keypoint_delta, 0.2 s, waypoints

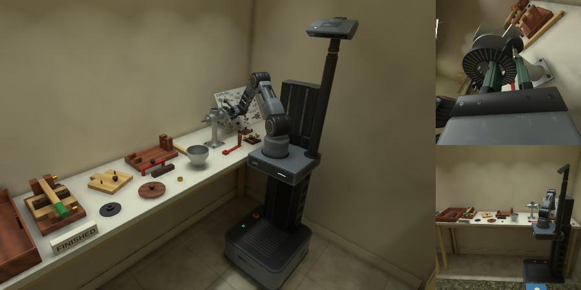R 49 576 1607, -70 0 -72, -55 64 53, 29. Base. Camera 745, 1 44 90, 100 -2 0

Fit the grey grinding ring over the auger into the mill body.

R500499500508491492492510508 B500500500
